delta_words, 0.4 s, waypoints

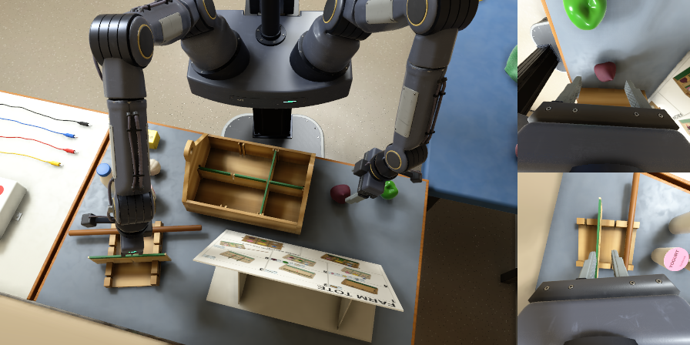R -346 971 281, -33 94 -6, -19 0 98, 28. L 220 1008 445, -33 94 10, -27 0 -96, 81. Base. Camera 1892, -3 90 43, 100 3 0

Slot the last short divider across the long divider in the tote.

R left 43 down 8 near 21 cw 9 L right 0 B500500500
